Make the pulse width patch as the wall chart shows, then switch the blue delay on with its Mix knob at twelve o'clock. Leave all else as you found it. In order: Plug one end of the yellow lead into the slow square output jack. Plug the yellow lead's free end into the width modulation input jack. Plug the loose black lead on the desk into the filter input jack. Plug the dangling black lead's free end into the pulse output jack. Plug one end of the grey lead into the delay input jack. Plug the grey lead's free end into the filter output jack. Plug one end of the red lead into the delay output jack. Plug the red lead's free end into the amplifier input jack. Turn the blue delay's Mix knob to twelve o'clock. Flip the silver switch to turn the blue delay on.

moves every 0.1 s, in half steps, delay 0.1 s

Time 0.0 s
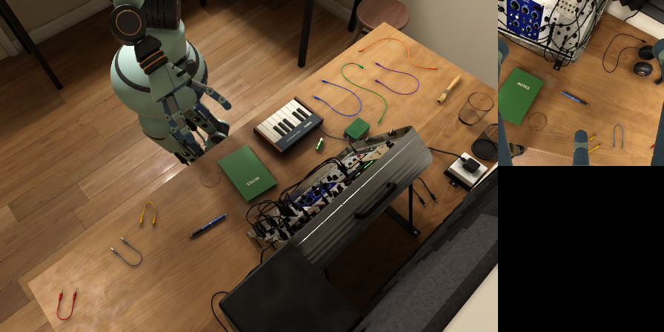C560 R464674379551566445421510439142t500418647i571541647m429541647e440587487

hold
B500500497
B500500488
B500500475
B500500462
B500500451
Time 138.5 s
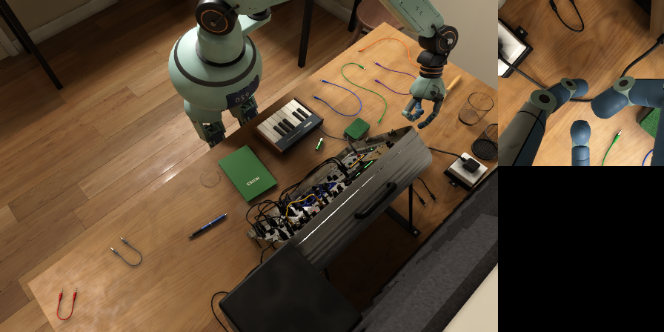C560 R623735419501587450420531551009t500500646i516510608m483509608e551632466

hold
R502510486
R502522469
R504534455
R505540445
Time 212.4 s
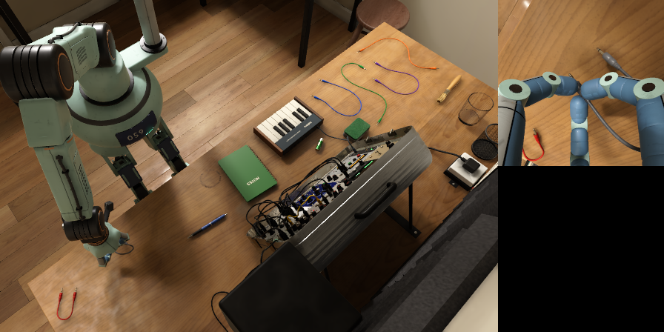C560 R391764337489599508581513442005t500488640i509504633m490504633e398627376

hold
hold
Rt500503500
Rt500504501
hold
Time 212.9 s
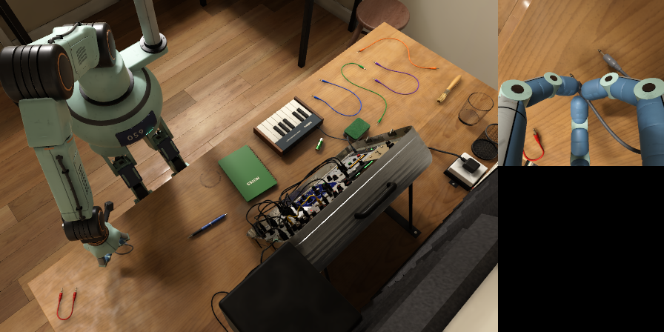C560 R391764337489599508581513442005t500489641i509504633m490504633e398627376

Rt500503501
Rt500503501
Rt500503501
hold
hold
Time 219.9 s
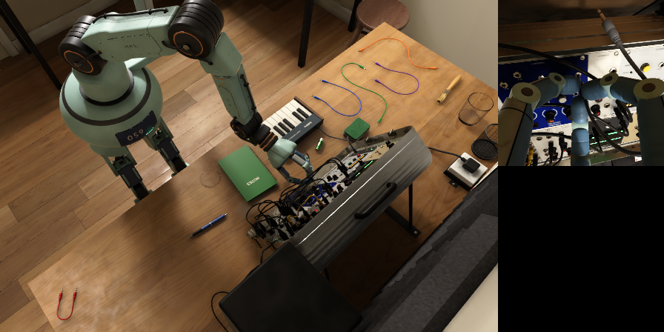C560 R538749383574538444566445550004t500491644i509504633m490504633e466643422

R504500495
R505500497
R505500497
R504500495
R504502495
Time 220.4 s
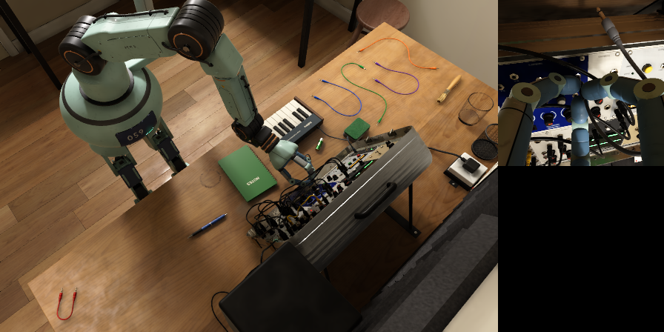C560 R539749381574538445566445551004t500491644i509504633m490504633e466643421

R503504497
R503506497
R504506495
R504506493
R507506491
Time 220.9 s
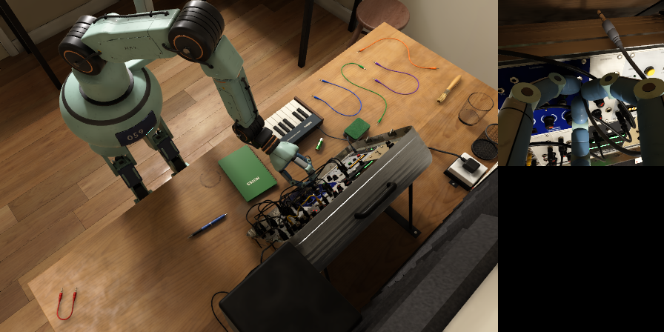C560 R539750381574538445566445551004t500491644i509504632m490505632e466644421

R509506490
Rt500502500
Rt500503501
R501502498
Rt500503501i496499498
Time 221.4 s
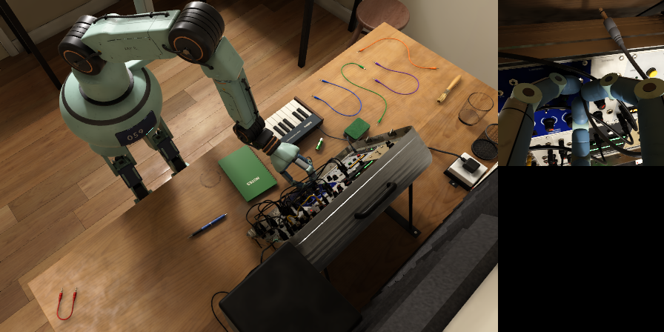C560 R540751380574538445566445551004t500492645i509505632m490505633e466644421

hold
Rt500503501
hold
hold
hold
R505504495
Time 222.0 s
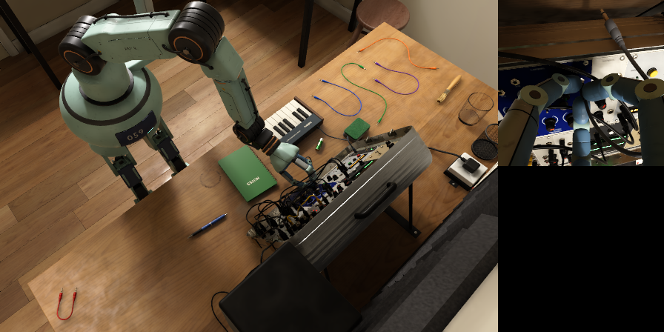C560 R540751380574538445566445550004t500492647i509505633m491506633e466644421

hold
R505504495
R506504493
hold
R506504493
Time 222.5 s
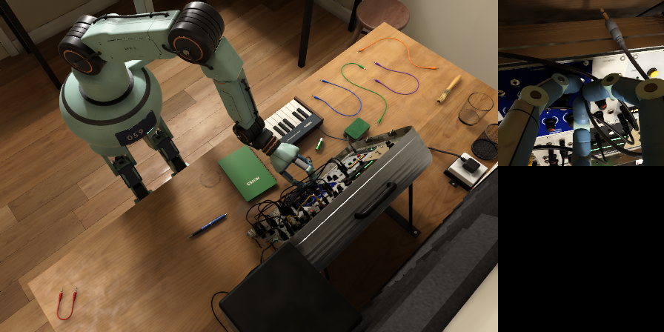C560 R540751380574538445566445551004t500492647i509505632m491506633e466644420

R507504491
R507506491
R506506493
R506508493m505497497
hold
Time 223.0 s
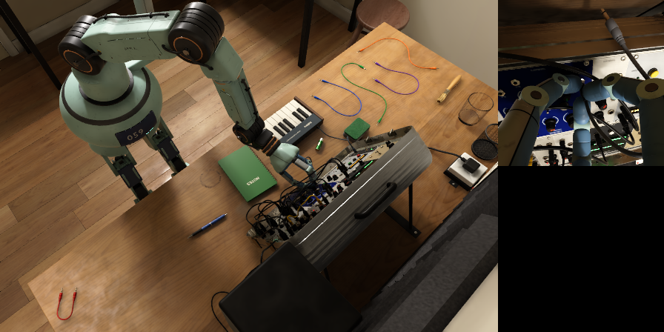C560 R540751380574538445566444551004t500492647i509506632m491506632e466645420

R507508496t500503500
R507506496
R508506494i497498498
Rt500503500i497498499
R508504492m504497498
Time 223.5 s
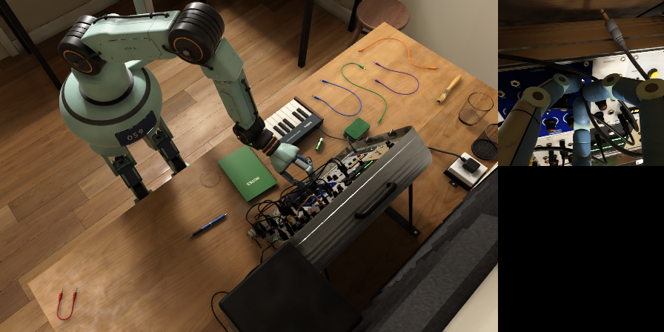C560 R540751380574538445566444551004t500493649i509506632m490507632e467645420

hold
R506506493
hold
hold
R503504497t500502495i500499501m500498501
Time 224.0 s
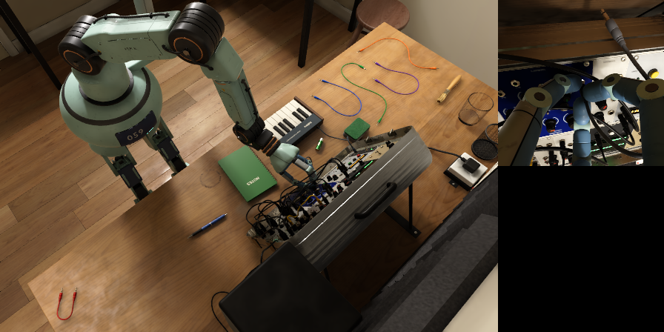C560 R540751380574538445566444551004t500493649i509506632m490507632e467645420

R500502500t500489479i507503501m493502500
Rt500484478i509504501m492503500
Rt500482485i509504501m492503500
R499500502t500495498i506503500m497501500
Rt500503503m501500500
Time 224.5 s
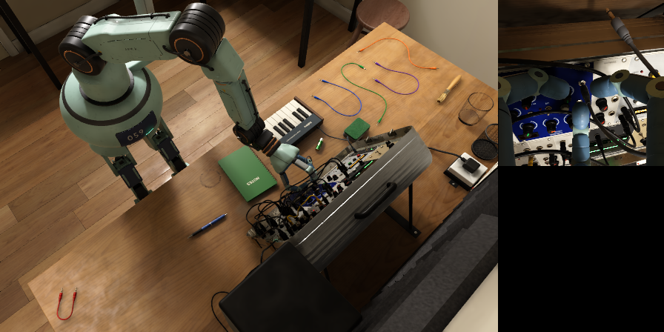C560 R540751380574538445566444551026t500477629i518510633m483509632e467645420

Rt500505504
Rt500503502i501500500
Ri500499500
Ri499499500
Ri498498500
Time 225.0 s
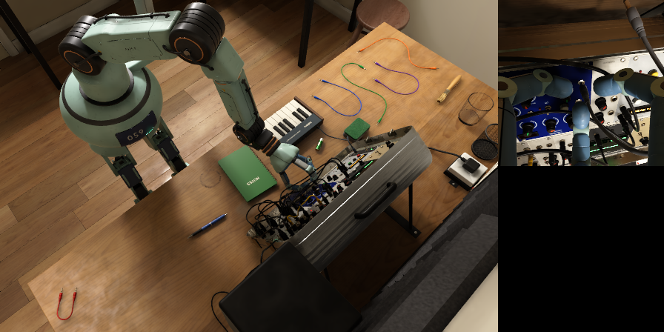C560 R540751380574538445566444551022t500482633i518511632m485509632e467645420

R500500500499502502500
R502500501499504504500i498498501
R504498499500506506500
R504498499501512511500
R506498500500516516500i499499500
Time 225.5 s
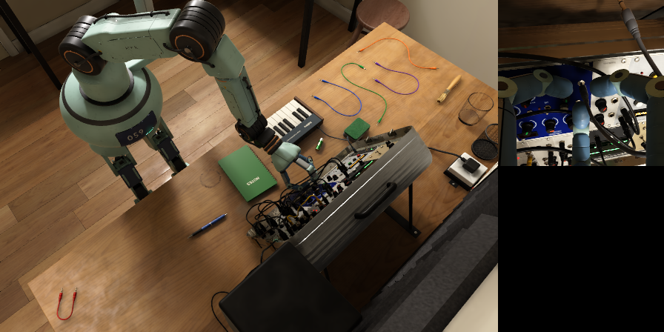C560 R540751380569542441571448547020t500482633i516509633m485509632e467643423

R508498502501516517500
R506498502502514515500
R504498501501510511500
R504500501500508506500i500501500
R502500501501504504500
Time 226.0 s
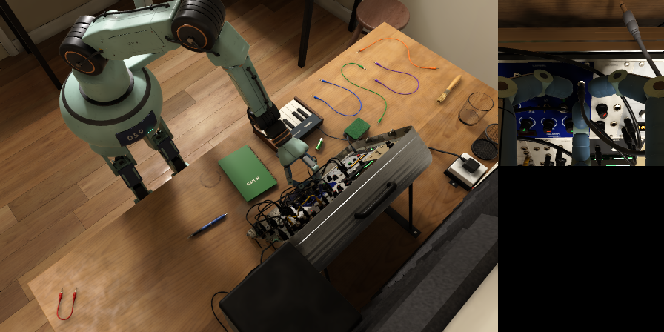C560 R541751380557550434582456537019t500482633i515508633m485509632e468642427

Rm499501501
hold
R500500500
hold
Rt500505500i495497500m504498500
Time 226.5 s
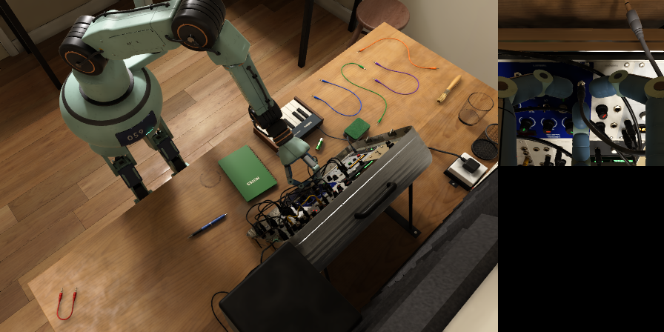C560 R541751380556550434582457537020t500482633i515509633m484509633e468641427

hold
Rt500505500m505497500
Rt500504500i495497500m505497500
Rt500504500i495497500m505497500
Rt500504500i495497500m505498500
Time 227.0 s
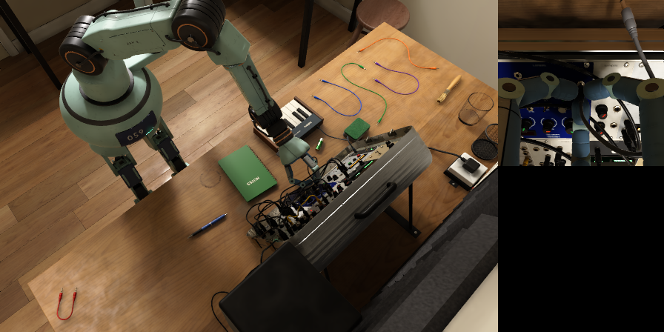C560 R541751380556550434582457537006t500489633i509505633m490505633e468641428

Rt500500499i498499499m502499499
Rt500507495i490494492m510495492
Rt500512491i483490485m517491485
Rt500515489i480489481m520489482
hold
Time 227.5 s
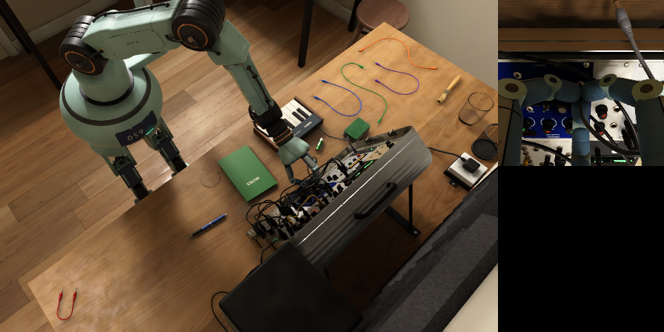C560 R541751380556550434582457537002t500491632i507504633m491505633e468641428

hold
hold
hold
hold
hold
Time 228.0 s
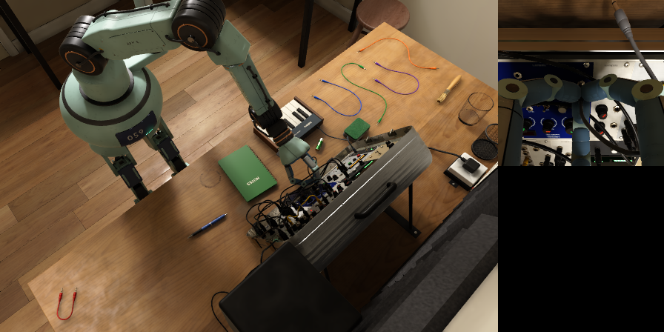C560 R541751380556550434582457537002t500491632i507504633m491505633e468641427

R500502500
R503504497
R507506491
R510508488
R510510488
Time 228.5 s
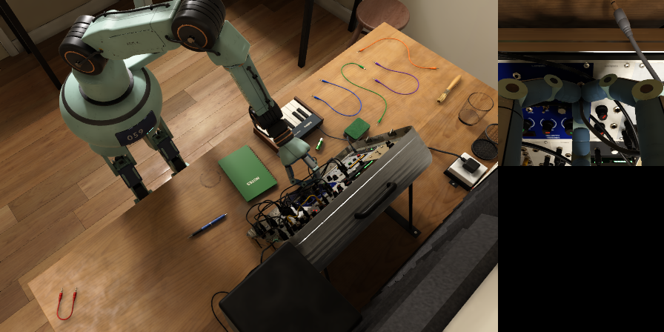C560 R542751380556550434582457537002t500491631i507504633m491505632e468642427

R509510490
R510510488
R509510490
R509510490
R510510488
